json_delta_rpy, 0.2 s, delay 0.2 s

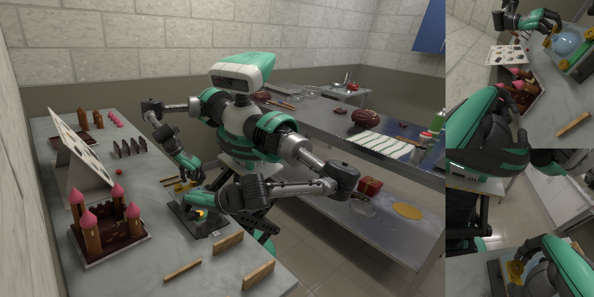R 341 62 91, 0 -2 -100, -73 69 -1, 37, tips 15 21 124, 24 74 125, 7 72 126, -10 41 66, -22 39 60. L 519 366 187, 39 -13 -91, -4 99 -16, 16, tips 17 -26 107, 17 -69 108, 6 -44 74, -10 -40 66, -21 -39 60. Base. Camera 770 787 658, -55 -70 -45, -80 59 7

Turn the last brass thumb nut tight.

{"right": {"position": {"x": 0.1, "y": -0.2, "z": -0.6}, "rotation": {"roll": 0.2, "pitch": 0.0, "yaw": 0.5}, "grip": 0.37}}
